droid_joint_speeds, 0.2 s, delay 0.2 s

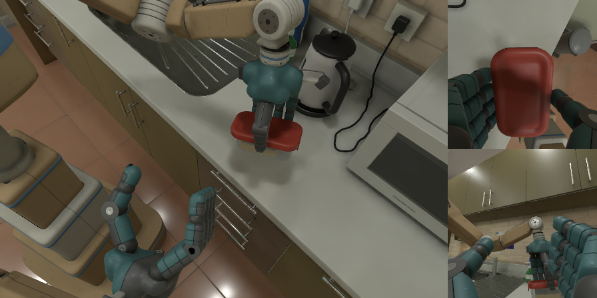R joints 35 0 46 125 -96 -9, 534 53 306, -14 83 53, 99 17 0, 99, tips 0 -64 180, 43 61 183, 14 61 183, -14 61 183, -43 61 183. L joints 33 34 83 45 -106 109, 595 360 166, 15 -18 -97, 15 -97 20, 92, tips 0 60 179, 43 -58 183, 14 -58 183, -14 -58 183, -43 -58 183. Torso joints 668. Camera 703 -85 757, -24 48 -84, 88 48 2

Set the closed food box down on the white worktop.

[0.00, 0.00, 0.01, 0.00, 0.00, 0.00, 0.36, 0.000, 0.000, 0.000, 0.000, 0.000, 0.000, 0.000, 0.000, 0.000, 0.000, 0.000, 0.000, 0.000, 0.000, 0.000, 0.06, -0.22, -0.43, -0.57, 0.14, 0.27, 0.51, 0.000, 0.000, 0.000, 0.000, 0.000, 0.000, 0.000, 0.000, 0.000, 0.000, 0.000, 0.000, 0.000, 0.000, 0.000, 0.000]
